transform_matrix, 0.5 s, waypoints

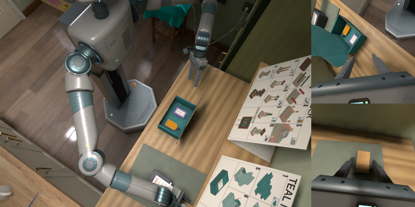R 824 -512 932, 57 0 -82, 0 -100 0, 73. L 523 126 1046, 18 -46 -87, -70 56 -45, 70. Base. Camera 619 -446 2053, -20 30 -93, 85 52 -1
right matrix: 0.823 -0.001 0.568 0.824 -0.001 -1.000 -0.001 -0.512 0.568 0.001 -0.823 0.932; gripper: 0.073
left matrix: -0.692 -0.699 0.181 0.523 -0.687 0.559 -0.464 0.126 0.224 -0.445 -0.867 1.046; gripper: 0.070
base: 0.000 0.000 0.000

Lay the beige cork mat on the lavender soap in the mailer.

right matrix: 0.821 0.000 0.571 0.824 0.002 -1.000 -0.003 -0.511 0.571 0.003 -0.821 0.927; gripper: 0.067
left matrix: -0.692 -0.699 0.180 0.523 -0.687 0.559 -0.464 0.126 0.224 -0.445 -0.867 1.046
